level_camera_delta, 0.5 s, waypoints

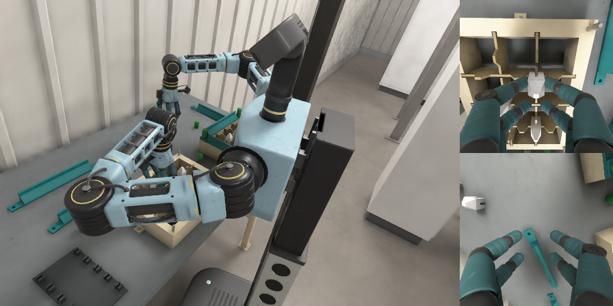R -152 638 1101, 0 100 -1, 58 -1 -82, 37, tips 19 -27 131, 19 27 131, -19 27 131, -19 -27 131. L -117 653 719, 0 100 1, -85 -1 53, 19, tips 19 18 131, 19 -18 131, -19 -15 130, -19 14 130. Base. Camera 760, 10 57 81, 99 -17 0

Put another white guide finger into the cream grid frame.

R463509621501520500501t500500500i500500500m500499500r500500500 L500500500500500500485t500493498i500511496m500505498r500495498 B500500500
